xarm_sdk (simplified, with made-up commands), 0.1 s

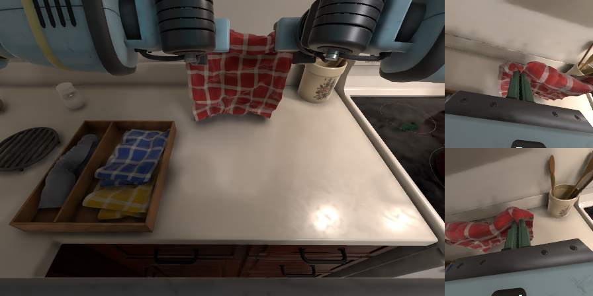R 617 -150 1204, 88 0 -47, 0 -100 0, 2. L 616 44 1203, 89 0 -46, 0 -100 0, 3. Base. Head 0 49. Camera 159 0 1373, 66 0 -75, 0 -100 0
right.set_servo_cartesian([617.4, -149.6, 1203.6, 179.7, -62.0, 0.5])
right.set_gripper_position(18)
left.set_servo_cartesian([615.6, 44.2, 1203.0, 179.9, -62.4, 0.1])
left.set_gripper_position(22)
base.move(0.0, 0.0, 0.0)
head.move(0.0, 48.7)

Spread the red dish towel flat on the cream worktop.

right.set_servo_cartesian([630.8, -151.6, 1236.4, 179.6, -68.5, 0.6])
right.set_gripper_position(0)
left.set_servo_cartesian([629.0, 42.2, 1235.7, 179.9, -68.9, 0.1])
left.set_gripper_position(41)
base.move(0.0, 0.1, 0.0)
